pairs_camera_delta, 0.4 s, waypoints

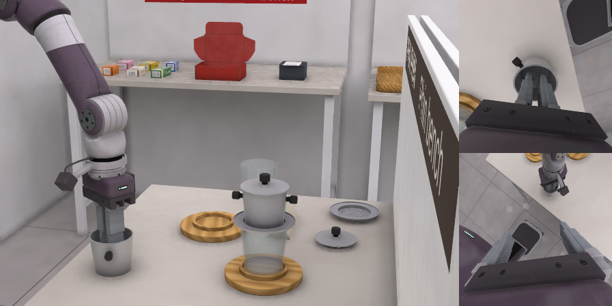R -422 -91 991, 33 78 53, 59 27 -76, 94. L -208 151 1123, 1 96 28, -67 -20 72, 16. Base. Camera 521, 0 -96 -28

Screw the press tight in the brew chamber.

R: position x=+1 y=+0 z=+0 | L: position x=-1 y=+5 z=+2 rotation rx=+0.6 ry=+49.4 rz=+14.7 grip=-16
